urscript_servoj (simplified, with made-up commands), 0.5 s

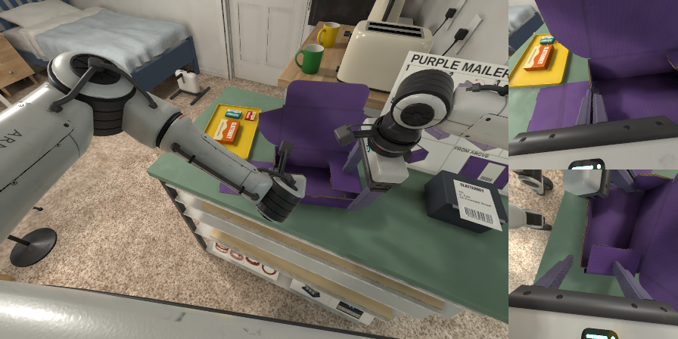R joints 84 46 -87 112 79 -89 -25, 444 -189 81, 11 -2 -99, 99 2 11, 96. L joints 89 5 -121 105 34 -81 121, 511 2 20, 74 3 -67, 4 -100 0, 2. Torso joints 396. Base. Head 8 52. Camera 141 10 498, 61 8 -79, 13 -99 0
right: servoj([1.4599, 0.8013, -1.5135, 1.9603, 1.3814, -1.5570, -0.4344])
right: rq_move(64)
left: servoj([1.5501, 0.0858, -2.1097, 1.8265, 0.5906, -1.4057, 2.1186])
left: rq_move(251)
set_torso([0.396])
set_base([0.000, 0.000, 0.0000])
set_head([0.1314, 0.9079])

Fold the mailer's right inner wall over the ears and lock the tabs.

right: servoj([1.4496, 0.7858, -1.5169, 1.9264, 1.3416, -1.5292, -0.4484])
right: rq_move(124)
left: servoj([1.5324, 0.0889, -2.1179, 1.7920, 0.6133, -1.3606, 2.0937])
left: rq_move(255)
set_torso([0.394])
set_base([0.000, 0.000, 0.0003])
